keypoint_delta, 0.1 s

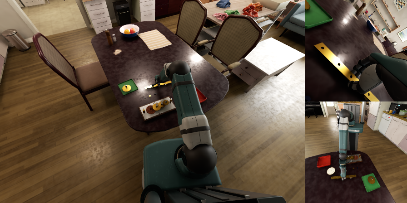R 52 840 731, 10 99 5, -29 -2 96, 18, tips 15 29 124, 24 62 125, 6 63 125. Base. Camera 863, 0 84 54, 100 0 0

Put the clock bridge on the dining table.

R500499500496501513505501486t500506499i499497499m500497499 B500500500
